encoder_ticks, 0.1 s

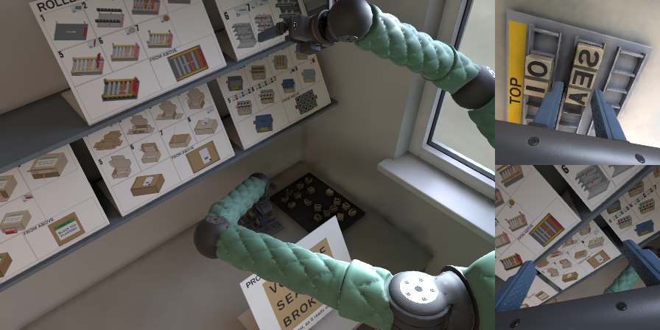R joints 115 -14 -52 80 57 -93 86, 589 440 945, 69 52 -51, 29 -84 -46, 110. L joints 81 54 -109 82 88 -63 -36, 831 483 36, 0 0 -100, -91 -42 0, 36. Torso joints 869. Base. Camera -372 644 1442, 74 -8 -67, -15 -99 -5
3355,1885,1454,2957,2692,995,3023,110,2974,2664,812,2979,3048,1326,1637,36,869,0,0,2048

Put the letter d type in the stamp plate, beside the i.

3355,1885,1454,2957,2692,995,3023,110,2976,2666,813,2980,3049,1323,1637,36,869,0,0,2048
